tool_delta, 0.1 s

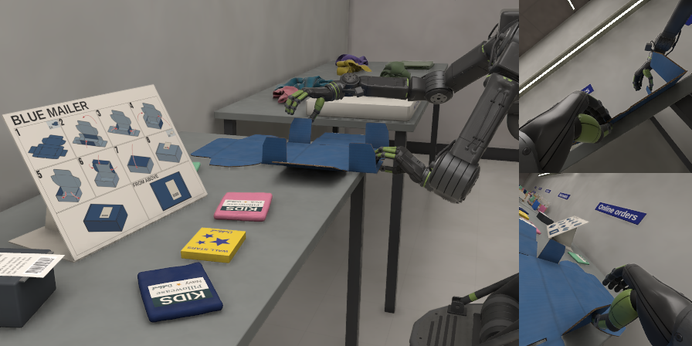R 126 376 1821, -55 78 -28, -70 -62 -35, 57, tips 15 10 124, 21 83 126, 4 83 125, -12 83 122, -28 86 109. L 330 465 1555, -83 33 45, 29 94 -16, 0, tips 17 -44 123, 21 -57 123, 5 -57 120, -12 -73 122, -28 -75 109. Base. Camera 466, 0 30 95, 100 1 0

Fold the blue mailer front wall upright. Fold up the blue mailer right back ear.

R523515524500500500499t501501500i500500500m500500500r500500500l500501500 L500500500499500500500t501475487i500510495m500510495r500500500l500500500 B500500500
